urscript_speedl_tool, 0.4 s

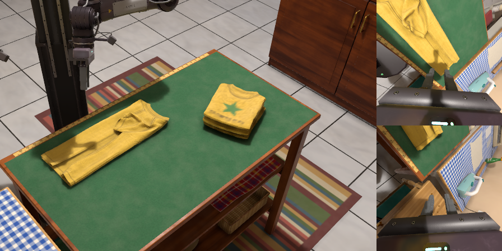R -577 935 1024, 15 75 -65, 16 -66 -73, 26. L -278 914 1128, 1 90 -44, 1 -44 -90, 25. Base. Camera 1121, 4 69 72, 100 -6 0

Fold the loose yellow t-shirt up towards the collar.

speedl(in_tool([0.003, -0.001, -0.003, 0.00, 0.00, 0.00]), a=5) # right
rq_move(194) # right
speedl(in_tool([0.002, -0.002, -0.002, 0.00, 0.00, 0.00]), a=5) # left
rq_move(198) # left
set_base([-0.008, 0.032, -0.306])
